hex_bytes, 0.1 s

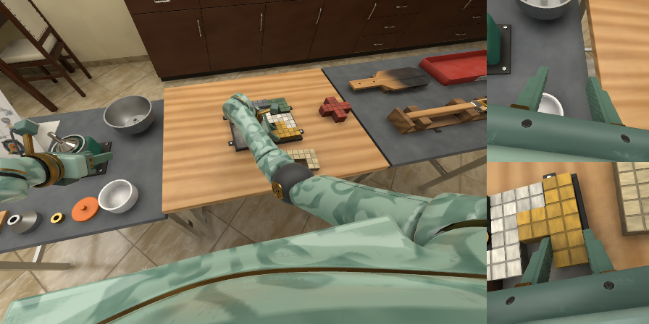R 121 542 446, 67 73 13, 20 -1 -98, 40. L -404 419 268, 3 71 70, 100 1 -5, 50. Base. Camera 575, 0 86 51, 100 0 0

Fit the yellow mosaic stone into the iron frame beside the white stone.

8118067FE8008008008B78008008008008008008B7800800800
